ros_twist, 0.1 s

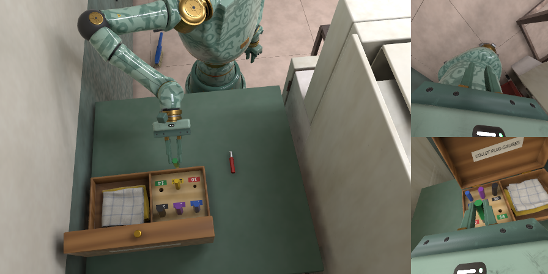R 321 -619 1037, 57 -60 -56, -73 -68 -2, 18. L 38 256 515, -1 0 -100, 99 -16 -1, 24. Base. Camera 738 -955 2086, -32 38 -87, 78 62 -2

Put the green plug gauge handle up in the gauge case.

right_twist: {linear: {x: -0.110, y: -0.114, z: 0.010}, angular: {x: -0.45, y: -0.48, z: 0.08}}
right_gripper: {position: 0.000}
left_twist: {linear: {x: 0.000, y: 0.000, z: 0.000}, angular: {x: 0.00, y: 0.00, z: 0.00}}
left_gripper: {position: 0.024}
cmd_vel: {linear: {x: 0.000, y: 0.000}, angular: {z: 0.00}}
